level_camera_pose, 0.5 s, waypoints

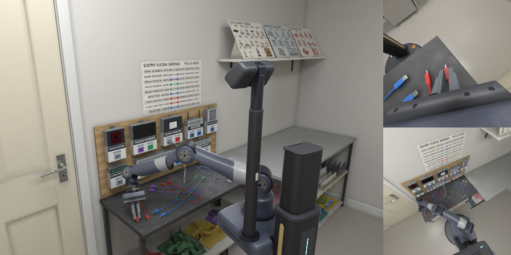R -277 798 1211, 20 82 -54, -93 -1 -37, 11. Base. Camera 820, 0 27 96, 100 0 0
R431699553520582446407499463011 B500500500

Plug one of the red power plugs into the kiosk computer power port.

R441682565503582443400500494000
